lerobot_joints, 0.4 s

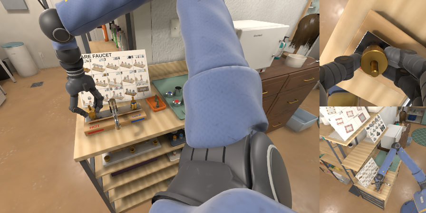R joints -39 136 40 120 -64 25 -110, 658 -323 103, 0 0 -100, -7 -100 0, 29, tips 0 -27 176, 15 26 178, -15 24 177. Torso joints 552. Base. Head -56 37. Camera 103 -78 521, 44 -66 -61, -83 -56 0
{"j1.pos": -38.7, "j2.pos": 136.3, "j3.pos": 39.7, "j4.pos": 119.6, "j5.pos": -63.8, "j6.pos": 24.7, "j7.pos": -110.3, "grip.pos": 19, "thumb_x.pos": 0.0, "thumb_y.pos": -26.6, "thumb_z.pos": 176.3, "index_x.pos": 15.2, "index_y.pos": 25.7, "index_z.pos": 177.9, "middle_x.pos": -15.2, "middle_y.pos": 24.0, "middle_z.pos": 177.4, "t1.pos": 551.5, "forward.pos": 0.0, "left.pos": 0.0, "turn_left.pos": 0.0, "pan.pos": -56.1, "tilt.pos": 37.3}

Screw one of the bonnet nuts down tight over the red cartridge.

{"j1.pos": -40.6, "j2.pos": 135.1, "j3.pos": 42.8, "j4.pos": 119.1, "j5.pos": -66.6, "j6.pos": 24.1, "j7.pos": -66.3, "grip.pos": 9, "thumb_x.pos": 0.0, "thumb_y.pos": 7.1, "thumb_z.pos": 160.7, "index_x.pos": 15.2, "index_y.pos": -0.3, "index_z.pos": 168.1, "middle_x.pos": -15.2, "middle_y.pos": 0.4, "middle_z.pos": 168.3, "t1.pos": 551.1, "forward.pos": 0.0, "left.pos": 0.0, "turn_left.pos": 0.0, "pan.pos": -56.1, "tilt.pos": 37.3}
